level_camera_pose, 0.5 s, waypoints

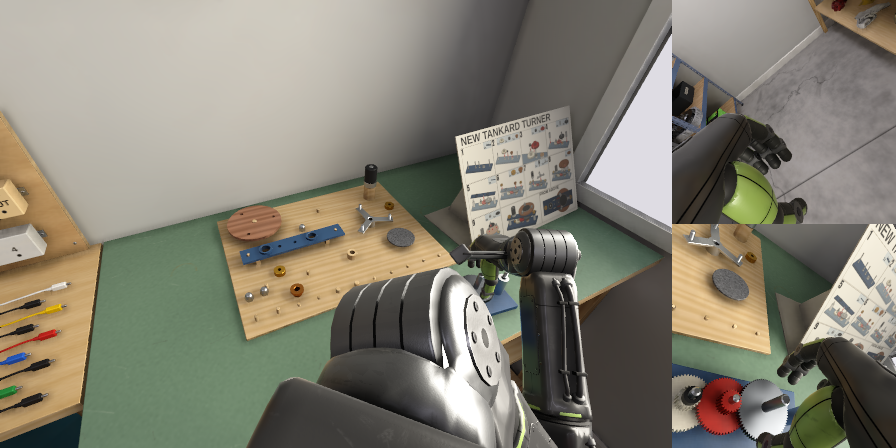R 290 506 437, 7 100 7, 7 -7 99, 60, tips 15 9 124, 23 85 125, 6 85 125, -10 40 66, -21 39 60. L -374 311 -515, -1 100 0, 91 1 42, 41, tips 15 -19 124, 21 -75 125, 4 -75 125, -13 -75 121, -28 -76 109. Base. Head -70 40. Camera 595, 0 64 77, 100 0 0
R573626359507600507507493599060t500500500i500500500m500500500r500500500l500500500 L406578121499600500591501542041t500500500i500500500m500500500r500500500l500500500 B500500500 E500500

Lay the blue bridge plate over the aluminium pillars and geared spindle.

R573608359508599507507493599060t500499499m500500499r500500499l501500499 L406578121499600500591501542040
